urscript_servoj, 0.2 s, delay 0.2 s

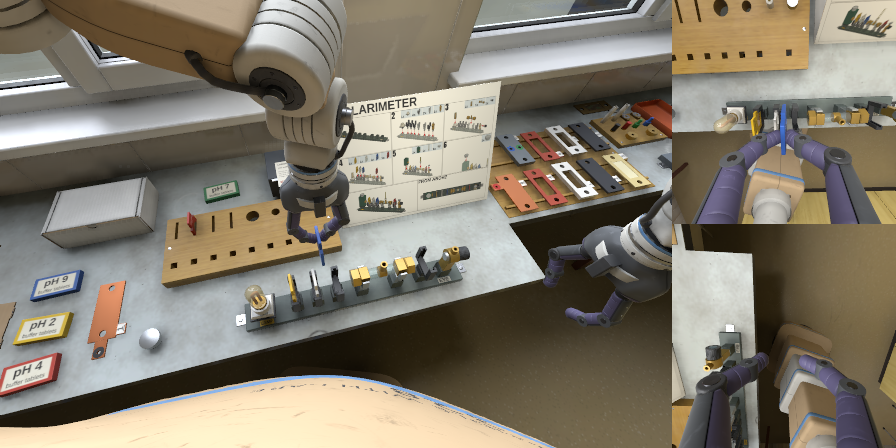R joints 117 55 -120 136 -74 5 -32, 277 -331 212, -1 0 -100, -95 -32 1, 35, tips 0 -26 146, 0 25 147. L joints 112 -1 -109 99 -68 19 -61, 338 55 235, 0 1 -100, 32 -95 -1, 0, tips 0 7 145, 0 -8 146. Torso joints 587. Base. Head 5 56. Camera 88 4 645, 56 5 -83, 9 -100 0
servoj([2.0379, 0.9645, -2.0906, 2.3671, -1.2995, 0.0911, -0.5503]) # right
rq_move(185) # right
set_thumb([0.000, -0.026, 0.146]) # right
set_index([0.000, 0.025, 0.147]) # right
servoj([1.9619, -0.0188, -1.8967, 1.7304, -1.1896, 0.3264, -1.0662]) # left
rq_move(255) # left
set_thumb([0.000, 0.007, 0.145]) # left
set_index([0.000, -0.008, 0.146]) # left
set_torso([0.587])
set_base([0.000, 0.000, 0.0000])
set_head([0.0861, 0.9719])

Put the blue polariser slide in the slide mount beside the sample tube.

servoj([2.0352, 0.9606, -2.0905, 2.3660, -1.2975, 0.0894, -0.5477]) # right
set_index([0.000, 0.026, 0.147]) # right
servoj([1.8541, -0.1346, -1.9351, 1.6786, -1.1418, 0.2314, -1.0015]) # left
set_thumb([0.000, -0.004, 0.139]) # left
set_index([0.000, 0.010, 0.137]) # left
set_base([0.000, 0.000, -0.0001])
